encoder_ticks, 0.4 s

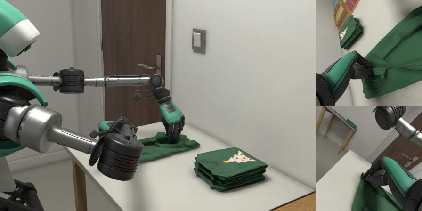R joints 80 41 -89 109 114 -27 -50, 422 81 31, 1 46 -89, 1 89 46, 0, tips 12 41 125, 21 52 126, 3 51 126, -13 47 121, -28 49 110. L joints 91 7 -73 42 88 -70 -61, 672 4 43, 18 19 -96, -4 98 19, 0, tips 16 -44 125, 23 -54 127, 8 -48 125, -13 -47 122, -28 -49 110. Torso joints 184. Base. Camera -26 -1136 593, 47 83 -30, 87 -49 1
2955,2518,1037,3285,3346,1741,1474,0,12,41,125,21,52,126,3,51,126,-13,47,121,-28,49,110,3080,2123,1218,2527,3047,1256,1350,0,16,-44,125,23,-54,127,8,-48,125,-13,-47,122,-28,-49,110,184,0,0,2048

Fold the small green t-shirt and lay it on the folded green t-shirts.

2951,2515,1035,3282,3344,1743,1473,0,20,77,105,19,31,116,5,41,120,-13,47,121,-28,49,110,3077,2119,1217,2522,3045,1260,1349,0,20,-80,106,19,-29,115,5,-38,120,-13,-47,122,-27,-49,110,184,0,0,2048
